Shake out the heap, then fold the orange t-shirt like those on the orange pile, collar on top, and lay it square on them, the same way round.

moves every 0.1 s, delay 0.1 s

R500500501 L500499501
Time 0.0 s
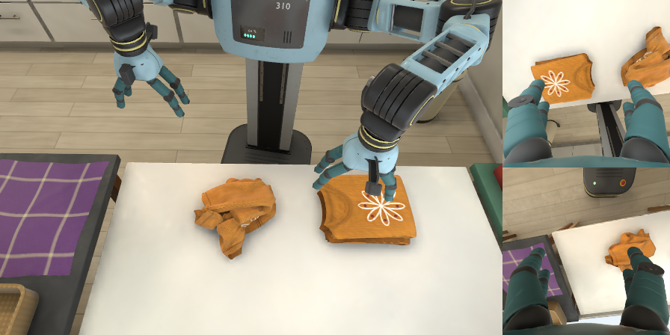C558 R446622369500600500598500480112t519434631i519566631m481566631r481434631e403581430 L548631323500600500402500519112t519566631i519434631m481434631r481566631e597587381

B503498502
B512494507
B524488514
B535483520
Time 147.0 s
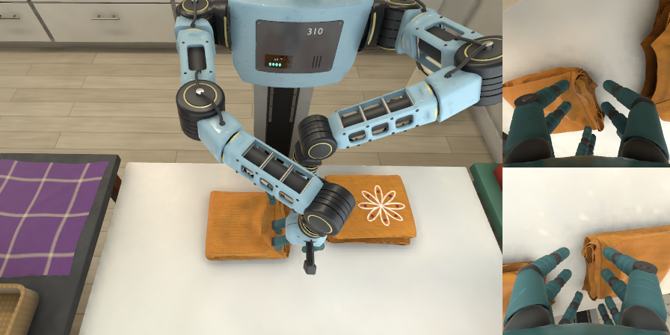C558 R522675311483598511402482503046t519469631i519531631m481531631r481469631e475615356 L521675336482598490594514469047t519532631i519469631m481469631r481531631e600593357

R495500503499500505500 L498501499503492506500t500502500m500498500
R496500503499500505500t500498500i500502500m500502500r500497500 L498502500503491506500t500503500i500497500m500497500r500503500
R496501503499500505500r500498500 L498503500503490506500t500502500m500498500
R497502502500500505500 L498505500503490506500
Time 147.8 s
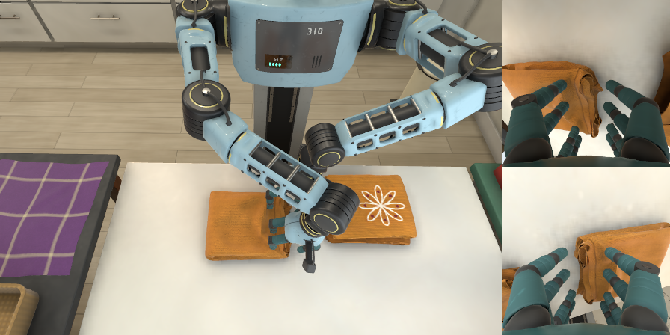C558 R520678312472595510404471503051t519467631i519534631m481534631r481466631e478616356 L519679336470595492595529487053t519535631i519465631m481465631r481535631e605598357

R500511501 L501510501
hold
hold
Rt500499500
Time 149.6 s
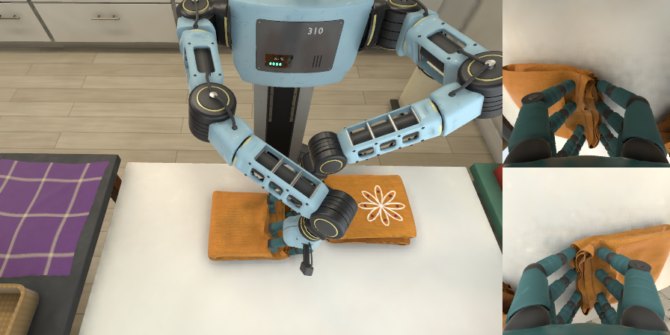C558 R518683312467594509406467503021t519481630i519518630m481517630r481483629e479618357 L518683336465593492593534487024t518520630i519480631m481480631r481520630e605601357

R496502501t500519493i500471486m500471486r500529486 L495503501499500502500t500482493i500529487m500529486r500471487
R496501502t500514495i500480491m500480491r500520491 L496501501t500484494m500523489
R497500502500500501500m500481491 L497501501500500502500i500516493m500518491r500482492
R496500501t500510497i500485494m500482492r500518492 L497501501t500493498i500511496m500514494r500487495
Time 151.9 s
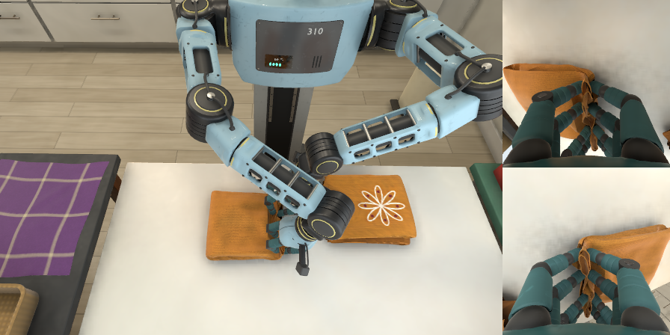C558 R515682312466593509406465502001t519489629i519506627m481508629r481491629e477617356 L515682336463593492593536487001t518511628i519493627m481491629r481509628e604601356

R498482502500500495500r500528483 L499483501499500494500t500491497i500513494m500516492r500485493
R499483502500500495500 L499483501500500494500t500494498i500508497m500511495r500490496
R498484501500500496500 L499484501500500495500
R499487501500500497500 L499487501500500496500
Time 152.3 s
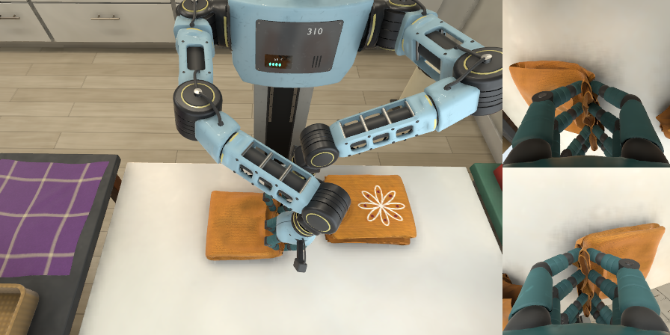C558 R515676312471595509404471502001t519489629i519506627m481509629r481491629e472614356 L515676336469595492595529487002t518511629i519492628m481491629r481509629e601598356

R499490501500500497500 L499490501500500497500
R499494501
L499497501500500499500
hold
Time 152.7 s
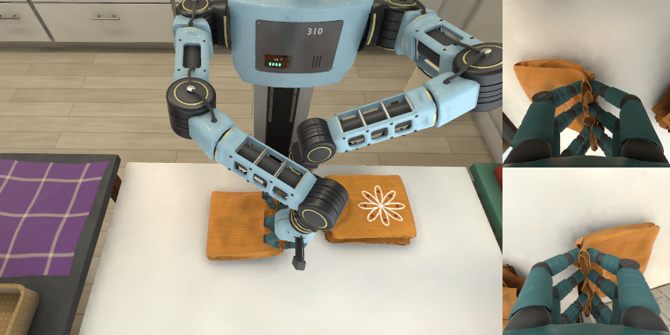C558 R515673312473596509404473502001t519489629i519506627m481509629r481491629e470613356 L514674336472596492595527487002t518511629i519492628m481491629r481509629e600596357

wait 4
L501500501
hold
hold
hold
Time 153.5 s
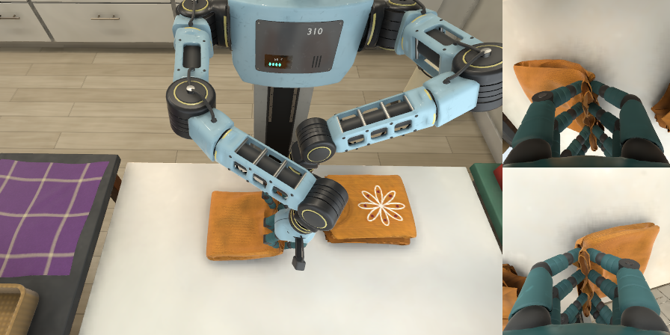C558 R515673312473596509404473502001t519489629i519506627m481509629r481491629e470613356 L515674336472596492596527487002t518511629i519493628m481491629r481509629e600596357

R499496501500500499500 L499497501500500499500
R498493501500500498500 L498493501500500498500
R497488502500500497500 L497488501500500496500
R496484502500500495500 L496483501499500495500e489489501
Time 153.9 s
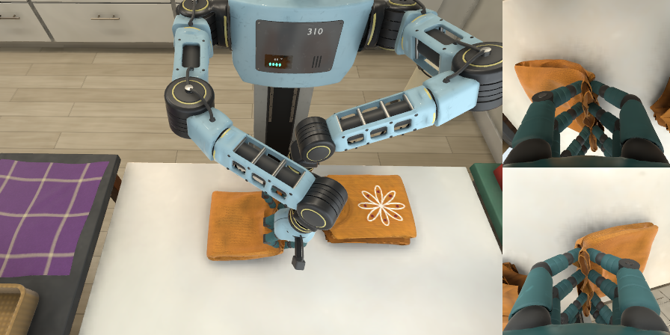C558 R514672312475596509403475502001t519489629i519506627m481509629r481491629e469612355 L514672336474596492596525487002t518511629i519493628m481491629r481509629e599595357

R495480502500500494500 L495480501499500494500e486486502
R494477501500500493500t500517491 L495478502500500493500
R495477501500500493500 L495477502500500493500
R495477501500500493500 L495477501500500493500
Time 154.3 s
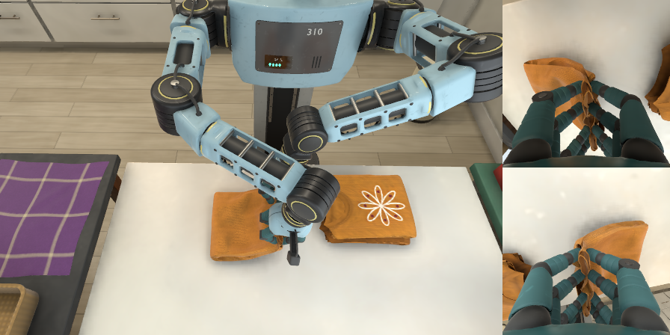C558 R513665312483598509402482502000t519489629i519506627m481508629r481491629e463610356 L513665336481598492598517487002t518511629i519493628m481491629r481509629e595590358

R495477501500500493500 L495477501500500493500
R495477501500500493500 L495476501500500493500
R495476501500500493500 L496476501500500493500
R495476501500500493500 L496477501499500493500
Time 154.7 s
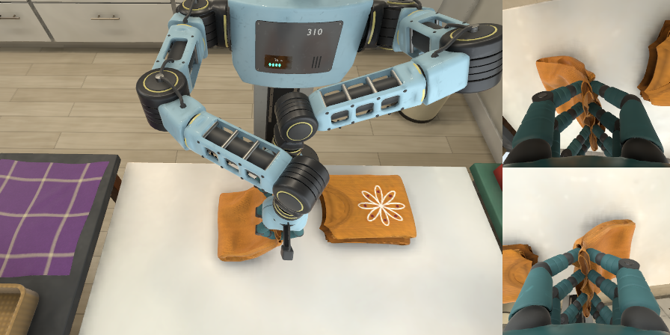C558 R511657312491599509400491502000t519489629i519506627m481508629r481491629e458607356 L512657336489599492599509487002t518511629i519493628m481491629r481509629e590586359

R496476502500500493500 L496477501499500493500
R496477502500500493500 L496477501500500493500
R497478501500500494500 L496478501500500493500
R497480501500501494500 L496480502500500493500
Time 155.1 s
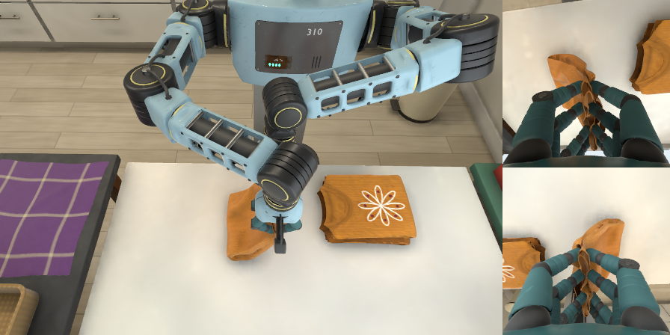C558 R510649312499600509400499502000t519489629i519506627m481508629r481491629e454605357 L510649336498600491599501487002t518511629i519493628m481491629r481509629e585583360

R498483501500500495500 L498484501
R498487501500500496500 L498487501500500496500
L499492501
hold
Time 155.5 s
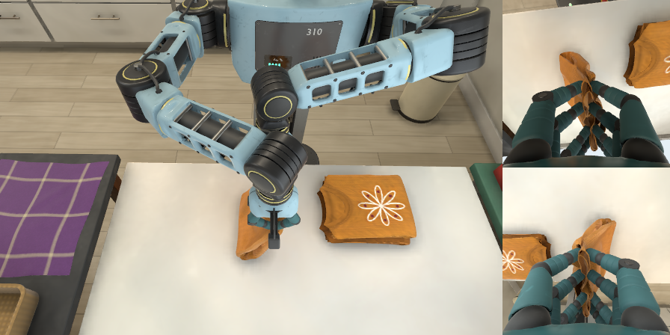C558 R509644312504600509400504502000t519489629i519506627m481508629r481491629e452603358 L509645336503600492599496487002t518511629i519493628m481491629r481509629e581581361

hold
hold
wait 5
R500495502499500499500 L501495501499500499500
R501489502499500498500 L501489501
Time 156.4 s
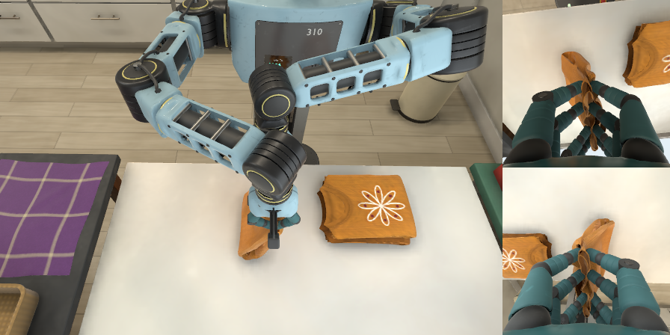C558 R509644312504600509400504502000t519489629i519506627m481508629r481491629e451603358 L509644336503600491599495487002t518511629i519493628m481491629r481510629e581581361

R501482502500500497500 L502482502500500497500
R502476502500500496500 L503477503500500496500
R504473502500500496500 L505474503500500495500
R506472503500500495500 L506473503500500495500
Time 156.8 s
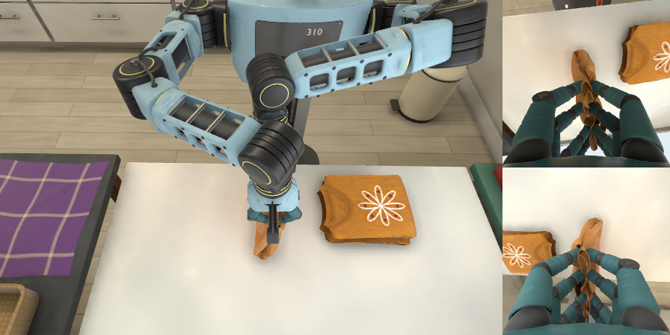C558 R510637312508599508400508502000t519489629i519505627m481508629r481491629e451601359 L510637336507599491599492487002t518511629i519493628m481491629r481510629e580578363

R510474505500500494500 L509473505500500494500
R514474506500500493500 L513474506500500493500
R518476508500500493500 L519476508499500493500r500489495
R522477509500500493500 L523477509500500493500
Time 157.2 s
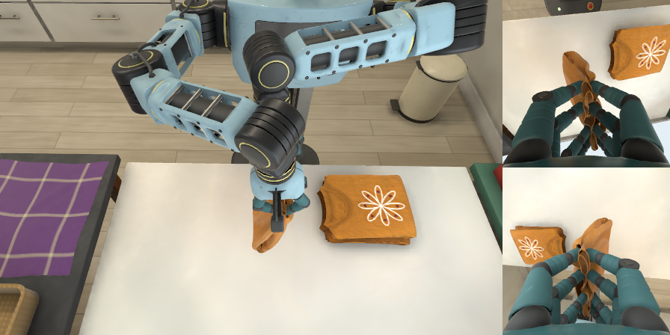C558 R514628314516598508401516502000t519489629i519505627m481508628r481491629e453598359 L514629338514599491598484487002t518511629i519493628m481492629r481510629e580574365

R526480510500500493500 L526480510500500493500e511484511
R528483510500500493500 L528483509500500493500t500491496i500512494m500514493r500485493e511481514
R528487509500500493500 L528488509500500492500t500489495i500515492m500517491r500482491e510479517
R527491509500500493500 L527492508500500492500t500486494i500518490m500520489r500479489e509481516
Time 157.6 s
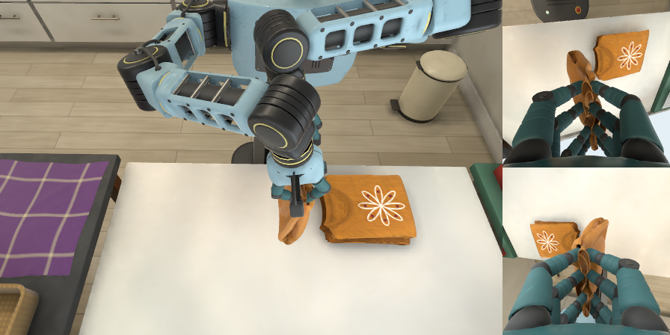C558 R523622316523597508403523502000t519489629i519505627m481508628r481490630e456596358 L524623340522597490596477487002t518511629i519493628m481492629r481510629e584568370

R527495508499500492500 L527495508500499492500t500484493i500521489m500523487r500476487e508485514
R528497507499500492500 L528496507500500492500t500482491i500523486m500526484r500473484e509486513
R529497507500500491500t500518491 L529497507500500491500t500483491i500522487m500525485r500475485e509487514
R530497507500500491500 L530497506500500491500t500482491i500524486m500526484r500473484e509489513
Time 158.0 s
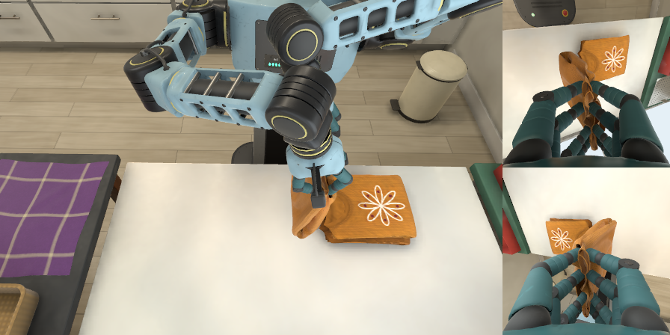C558 R533621319532594508405532502000t519489629i519505627m481508628r481490630e459597358 L533621343531595490594468487001t518511629i519494628m481492629r481509629e587562375

R530497507500501491500 L531497507500500491500t500481490i500525484m500528482r500472482
R531498506500500492500 L531497506500499492500
R531498506500500492500 L531498506500500491500
R531499505500500492500 L531499505500500491500m500527483r500471482
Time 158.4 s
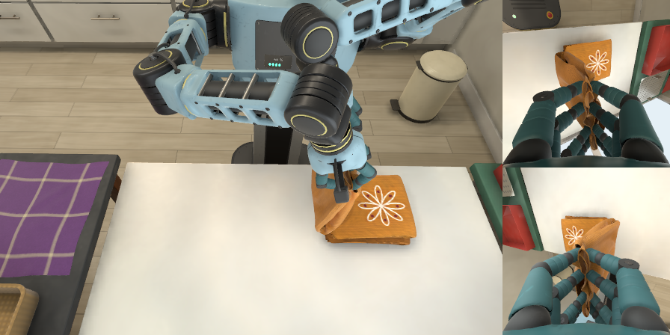C558 R544620320541591508409541502000t519489629i519505627m481507628r481490630e463598357 L544620344540591490590459487001t518511629i519494628m481492629r481510629e592560378

R531499505499500491500 L531499505500500491500t500483492i500522487m500525486r500474485
R530499504499500491500 L530499504500500492500t500481490i500525485m500527483r500471482
R530499504499500491500 L530499504500500492500t500483491i500522487m500524485r500474484
R530500504500500492500 L530500503500500492500t500481491i500523486m500526484r500472483
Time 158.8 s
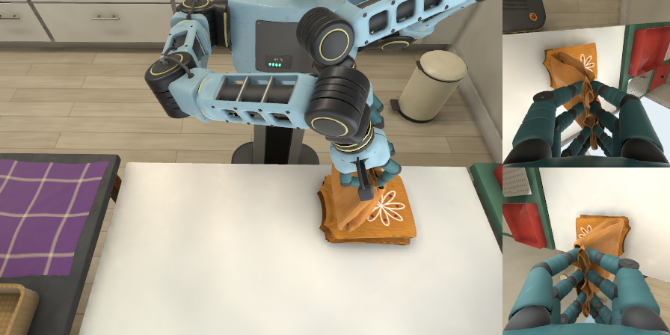C558 R555620321550587508413550502000t519489629i519505627m481507628r481490630e468600357 L555620345549587490586450487001t518511630i519494628m481493629r481510630e597559381

R530500503500500492500r500529481 L530500503500499492500t500487494i500516491m500519490r500479489
R530501503500501492500 L530501503500499492500t500492497i500508496m500511495r500487494
R530501502499501492500 L530501503500500492500
R529502502499500493500 L530502502499500492500
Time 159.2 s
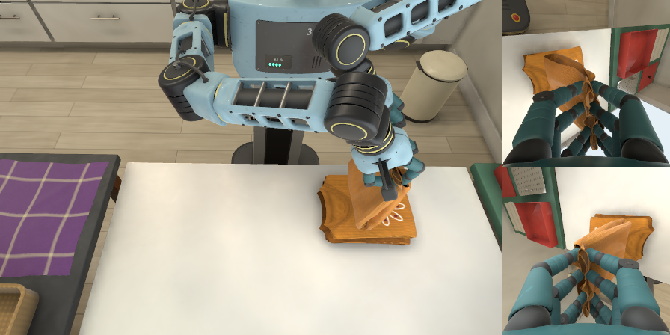C558 R565620322557582507418557503000t519489629i519505627m481507628r481490630e473602357 L565621346556582490581443487002t518512630i519493628m481492629r481510630e602559382

R529502502499500493500 L529502502499500492500
R529502502500500492500 L529502502500500493500
R530503502500500492500 L529503502500500493500t500489495i500512494m500515493r500484492
R530503501500500492500 L529503501500500493500t500492497i500509496m500511495r500487494
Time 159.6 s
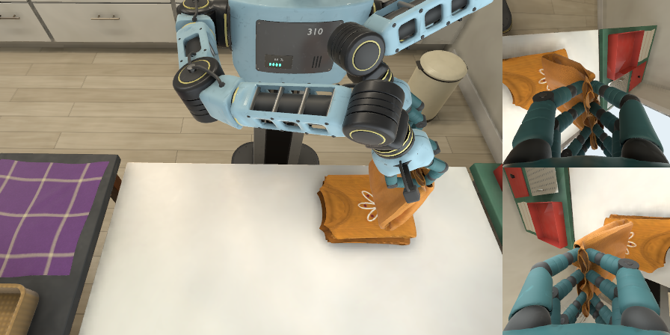C558 R576621322564577507423564502000t519489629i519505627m481507628r481490630e479603357 L576622346563577489576436487002t518511630i519494628m481492629r481510630e608560384

R528503501499500493500 L528504501500500493500
R526503500499501493500 L526503501500500493500t500491496i500511495m500513494r500485493
R520503501499501494500 L521503501500500494500i500509496m500511495r500487494
R515502501 L515502500499500495500
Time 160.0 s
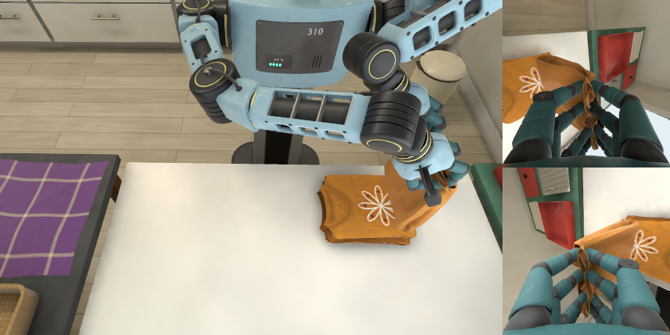C558 R585622322569572507428569502000t519489629i519505627m481507628r481490630e486605358 L586623346568572489571431487002t518512630i519494628m481492629r481510630e612561386

R508501501500500497500 L508501500t500492497
hold
hold
hold
